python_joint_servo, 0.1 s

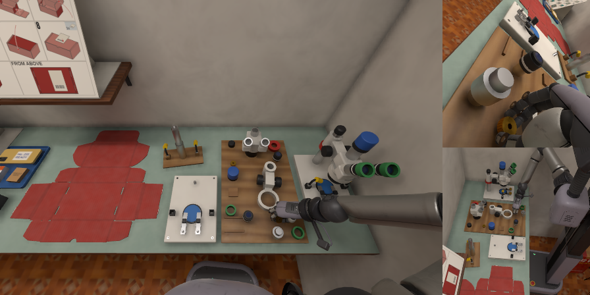R joints 123 59 4 123 -6 -8 -116, 317 -179 23, 0 0 -100, 25 97 0, 15, tips 13 25 104, 20 53 105, 4 52 105, -8 34 49. Torso joints 820. Base. Camera 123 4 684, 59 5 -81, 8 -100 0
arm.servo_j([2.144, 1.032, 0.067, 2.141, -0.103, -0.145, -2.029])
arm.gripper.move(0.015)
arm.move_thumb(0.013, 0.025, 0.104)
arm.move_index(0.020, 0.053, 0.105)
arm.move_middle(0.004, 0.052, 0.105)
arm.move_ring(-0.008, 0.034, 0.049)
torso.move(0.820)
base.move(0.000, 0.000, 0.000)

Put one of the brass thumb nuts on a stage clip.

arm.servo_j([2.241, 1.004, 0.006, 2.172, -0.103, -0.179, -2.014])
arm.gripper.move(0.000)
arm.move_thumb(0.014, 0.039, 0.100)
arm.move_index(0.019, 0.047, 0.103)
arm.move_middle(0.004, 0.046, 0.102)
arm.move_ring(-0.008, 0.035, 0.047)
